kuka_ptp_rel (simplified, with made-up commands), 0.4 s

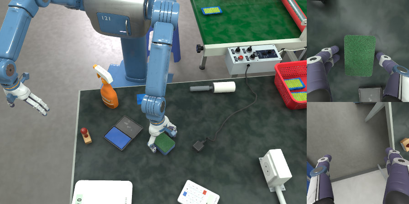R joints 132 0 62 0 -69 -90, 659 -225 893, 0 0 -100, 0 100 0, 126, tips 0 -75 146, 12 74 147, -12 74 147. L joints 129 9 80 157 44 -24, 634 330 774, 8 19 -98, 84 -55 -4, 91, tips 0 54 145, 12 -53 147, -12 -53 147. Torso joints 565. Camera 1135 399 1776, -56 -12 -82, -21 98 0

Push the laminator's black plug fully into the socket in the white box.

R: PTP_REL {A1 0.12, A2 0.00, A3 0.17, A4 0.00, A5 0.08, A6 0.00}
L: PTP_REL {A1 3.26, A2 0.29, A3 1.73, A4 -1.18, A5 0.76, A6 0.01}
L: GRIP(91.5)
